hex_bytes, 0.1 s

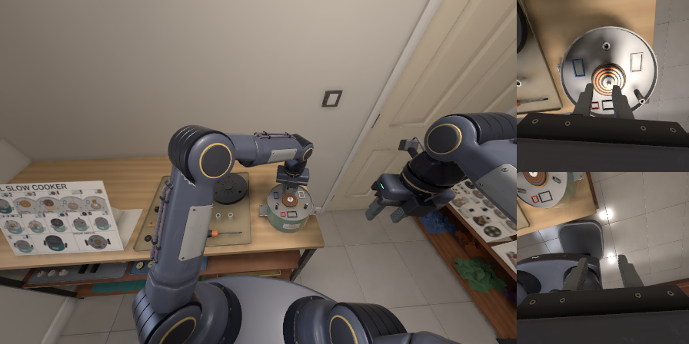R 295 370 200, 0 100 0, 99 0 -11, 48. L 122 560 410, 0 100 1, 99 0 -16, 29. Base. Camera 1593, 0 74 68, 100 0 0

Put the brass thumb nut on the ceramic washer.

8008008008008008009118526EE7C37FD7F47E9A10800800800
